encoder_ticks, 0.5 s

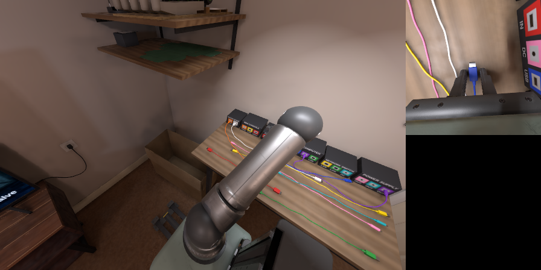R joints 108 48 14 87 -1 46 -89, -15 -591 14, 17 -3 -99, -17 -99 0, 26. Torso joints 530. Base. Camera -17 85 684, 44 -56 -70, -79 -61 0
3282,2589,2209,3033,2040,2576,1040,26,530,0,0,2048

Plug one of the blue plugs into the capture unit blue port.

3280,2585,2209,3033,2042,2581,1045,0,530,0,0,2048
